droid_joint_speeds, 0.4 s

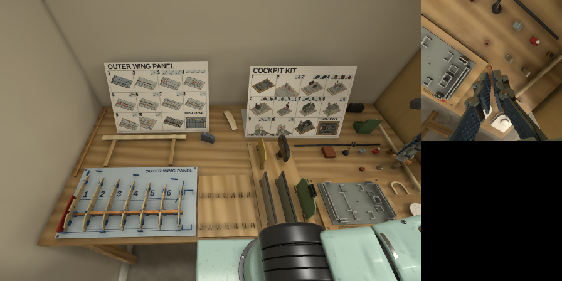R joints 91 64 68 73 -58 79 -79, 357 -510 999, 0 -1 -100, 80 -60 1, 7. Torso joints 407. Base. Head -1 52. Camera -5 134 1536, 62 -1 -78, -1 -100 0

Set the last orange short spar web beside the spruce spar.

[0.27, -0.31, 0.25, 0.92, 0.05, -0.23, 0.30, 1.00, 0.001, 0.000, 0.000, 0.000, 0.00, 0.00]
